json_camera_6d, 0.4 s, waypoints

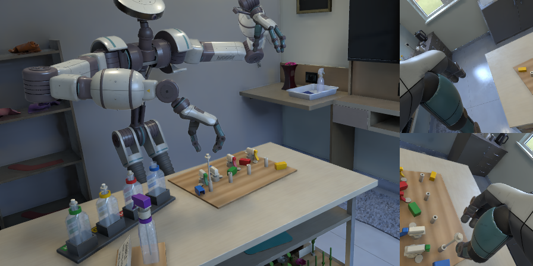R 25 51 1345, 9 95 31, 99 -4 -15, 42, tips 21 27 153, 34 89 154, 9 89 154. L 317 -398 1731, 9 95 31, -68 -17 72, 119, tips 21 14 152, 30 -130 154, 6 -130 154. Base. Camera 656, -9 -95 -31
{"right": {"position": [0.025, 0.051, 1.345], "rotation": [0.131, -0.323, 0.937, 0.987, -0.044, -0.153], "gripper": 0.042, "thumb": [0.021, 0.027, 0.153], "index": [0.034, 0.089, 0.154], "middle": [0.009, 0.089, 0.154]}, "left": {"position": [0.317, -0.398, 1.731], "rotation": [-0.730, 0.276, -0.625, -0.677, -0.170, 0.716], "gripper": 0.119, "thumb": [0.021, 0.014, 0.152], "index": [0.030, -0.130, 0.154], "middle": [0.006, -0.130, 0.154]}, "base": [0.000, 0.000, 0.000]}

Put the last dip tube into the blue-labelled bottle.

{"right": {"position": [0.027, 0.073, 1.354], "rotation": [0.130, -0.322, 0.938, 0.987, -0.047, -0.153], "gripper": 0.034, "thumb": [0.021, 0.031, 0.153], "index": [0.034, 0.085, 0.154], "middle": [0.009, 0.083, 0.154]}, "left": {"position": [0.316, -0.398, 1.731], "rotation": [-0.730, 0.275, -0.625, -0.677, -0.170, 0.716], "gripper": 0.119, "thumb": [0.021, 0.014, 0.152], "index": [0.030, -0.130, 0.154], "middle": [0.006, -0.130, 0.154]}, "base": [0.000, 0.000, 0.000]}
